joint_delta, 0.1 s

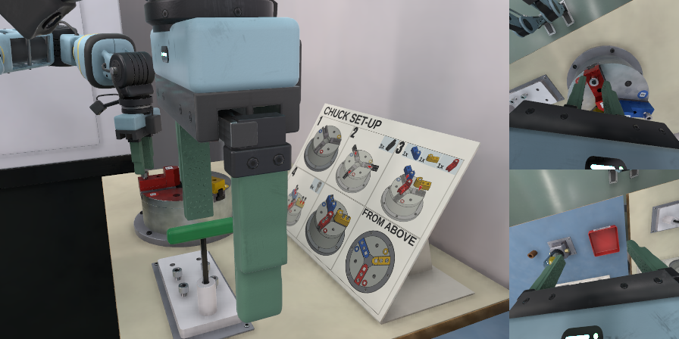R joints 4 113 16 125 -66 85 -142, 312 -387 300, 0 0 -100, 0 100 0, 110. L joints 109 66 -107 132 -93 81 -150, 326 280 151, 1 0 -100, 58 82 0, 29. Torso joints 510. Base. Camera 255 -598 413, 34 89 -31, 93 -36 -2

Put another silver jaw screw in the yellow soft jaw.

R499500500500500500500500 L513490518500525518571500 B500500500
